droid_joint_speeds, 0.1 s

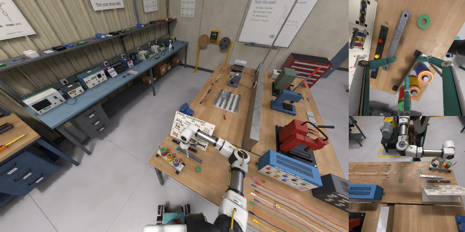R joints 78 36 -82 91 -100 90 94, 530 -98 140, 1 1 -100, -76 64 0, 69, tips 0 -41 199, 35 20 199, -35 21 200. Torso joints 491. Base. Camera 58 -8 1137, 68 -1 -73, -2 -100 0

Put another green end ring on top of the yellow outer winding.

[-0.10, 0.56, 0.03, 0.28, 0.01, -0.09, -0.28, 0.60, 0.000, 0.000, 0.000, 0.000, 0.000, 0.000, 0.000, 0.000, 0.000, 0.000, 0.000, 0.000, 0.00]
